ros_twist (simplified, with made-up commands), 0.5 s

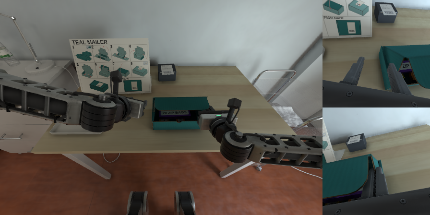R 437 -182 869, 95 2 -31, 3 -100 2, 2. L 432 91 901, 78 -18 -60, -27 -96 -5, 50. Base. Head 0 48. Camera 119 0 1214, 67 0 -74, 0 -100 0

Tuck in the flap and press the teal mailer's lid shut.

right_twist: {linear: {x: 0.000, y: 0.000, z: 0.000}, angular: {x: 0.00, y: 0.00, z: 0.00}}
right_gripper: {position: 0.000}
left_twist: {linear: {x: 0.012, y: -0.027, z: 0.076}, angular: {x: 0.42, y: 0.71, z: -0.96}}
left_gripper: {position: 0.050}
cmd_vel: {linear: {x: 0.000, y: 0.000}, angular: {z: 0.000}}
head: {pan: 0.00, tilt: 0.00}
